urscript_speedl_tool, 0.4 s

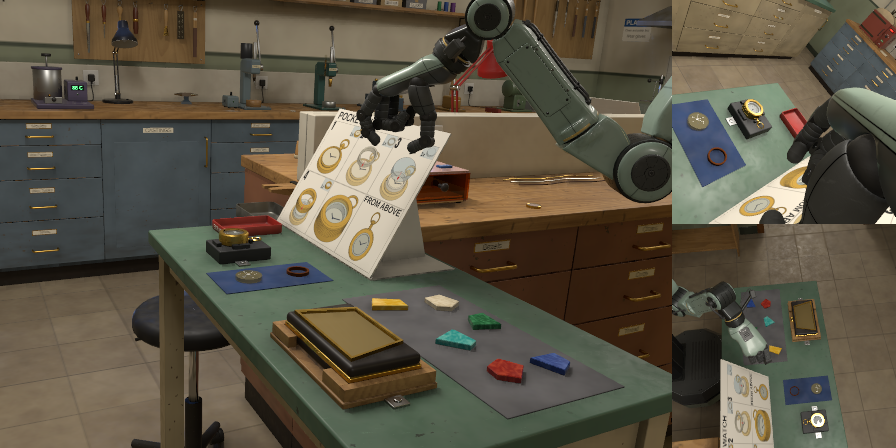R 108 160 1141, -6 100 2, -85 -6 52, 33, tips 21 20 136, 21 92 136, 8 52 90, -13 48 80. Base. Camera 404, 1 26 97, 100 -6 0

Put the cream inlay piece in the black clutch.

speedl(in_tool([0.059, -0.145, 0.061, 0.06, -0.01, -1.36]), a=5)
rq_move(201)
set_thumb([-0.002, 0.012, -0.012])
set_index([0.004, -0.018, -0.011])
set_middle([0.001, -0.001, -0.006])
set_ring([-0.001, -0.001, -0.007])
set_base([0.000, 0.000, 0.000])
